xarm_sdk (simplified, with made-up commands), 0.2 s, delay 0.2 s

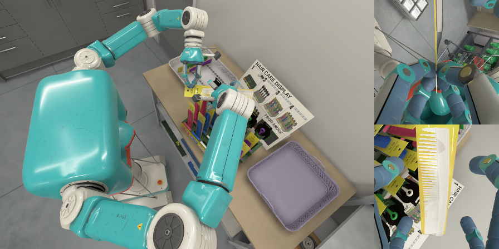R 496 -8 471, 21 67 -71, 81 29 51, 87, tips 0 -51 123, 51 0 123, 0 50 123, -50 0 123. L 410 69 453, -19 -68 -71, 56 -66 49, 0, tips 0 6 123, 6 0 122, 0 -6 122, -6 0 123. Base. Camera 276 -353 981, 14 44 -89, 97 -23 4
right.set_servo_cartesian([496.1, -8.3, 470.7, 144.3, -29.0, 128.9])
right.set_gripper_position(588)
right.move_thumb(0.0, -50.6, 123.0)
right.move_index(50.6, 0.0, 123.3)
right.move_middle(0.0, 50.0, 122.7)
right.move_ring(-50.3, 0.0, 122.8)
left.set_servo_cartesian([409.5, 68.6, 452.7, 145.0, 30.4, 20.7])
left.set_gripper_position(0)
left.move_thumb(0.0, 5.6, 122.7)
left.move_index(6.4, 0.0, 122.2)
left.move_middle(0.0, -6.3, 121.9)
left.move_ring(-5.9, 0.0, 122.7)
base.move(0.0, 0.0, 0.0)

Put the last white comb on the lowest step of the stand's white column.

right.set_servo_cartesian([498.4, -4.8, 466.8, 144.1, -28.9, 128.6])
right.set_gripper_position(591)
right.move_thumb(0.0, -50.7, 123.0)
right.move_index(51.2, 0.0, 123.2)
right.move_middle(0.0, 50.3, 122.7)
right.move_ring(-50.5, 0.0, 122.8)
left.set_servo_cartesian([409.8, 68.3, 453.3, 145.0, 30.4, 20.7])
left.move_thumb(0.0, -15.2, 107.5)
left.move_index(-21.6, 2.0, 99.2)
left.move_middle(0.0, 20.3, 99.7)
left.move_ring(21.1, 2.0, 101.2)
base.move(-0.1, 0.0, 0.0)
